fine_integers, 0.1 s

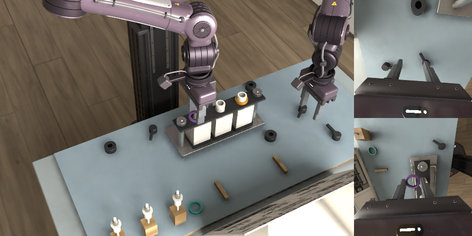R 459 -131 1026, 0 -1 -100, -100 1 0, 35. L 515 223 925, 0 -1 -100, -100 0 0, 52. Base. Camera 1178 -545 1933, -60 30 -74, 45 89 -1
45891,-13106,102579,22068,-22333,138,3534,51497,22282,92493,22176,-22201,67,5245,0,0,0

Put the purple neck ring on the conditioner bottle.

44399,-8326,104011,22095,-22320,64,2441,51492,22287,92491,22175,-22202,54,5245,1,-5,0
